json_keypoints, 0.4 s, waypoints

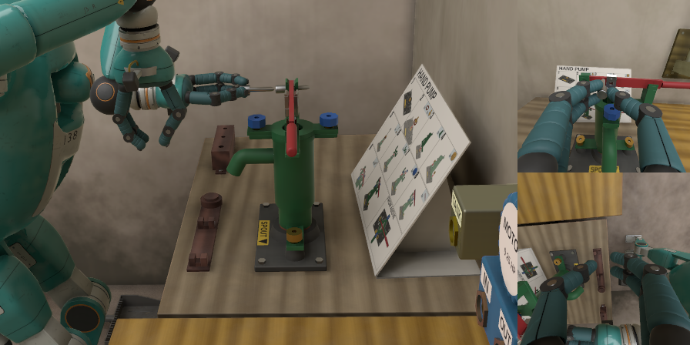R 368 -302 296, 1 0 -100, -100 2 -1, 18, tips 0 -18 146, 12 17 147, -12 17 146. L 489 -100 299, 100 1 1, 1 -100 0, 6, tips 0 12 145, 12 -9 147, -12 -11 147. Base. Camera 614 -1381 757, -7 90 -44, 100 6 -4
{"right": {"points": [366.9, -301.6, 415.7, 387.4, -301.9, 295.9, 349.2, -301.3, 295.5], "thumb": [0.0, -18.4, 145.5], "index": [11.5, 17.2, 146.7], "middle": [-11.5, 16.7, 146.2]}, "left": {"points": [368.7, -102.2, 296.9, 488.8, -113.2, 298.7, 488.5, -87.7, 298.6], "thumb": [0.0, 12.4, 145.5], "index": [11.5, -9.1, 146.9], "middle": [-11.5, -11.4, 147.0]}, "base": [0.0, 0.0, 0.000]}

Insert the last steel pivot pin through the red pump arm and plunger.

{"right": {"points": [367.1, -301.5, 415.3, 387.3, -301.9, 295.5, 349.2, -301.2, 295.1], "thumb": [0.0, -19.1, 145.0], "index": [11.5, 17.1, 146.8], "middle": [-11.5, 16.6, 145.6]}, "left": {"points": [377.1, -122.5, 285.2, 497.4, -128.7, 286.6, 496.7, -108.7, 286.5], "thumb": [0.0, 7.2, 143.5], "index": [11.5, -5.0, 145.4], "middle": [-11.5, -6.9, 145.4]}, "base": [0.1, -0.1, 0.000]}
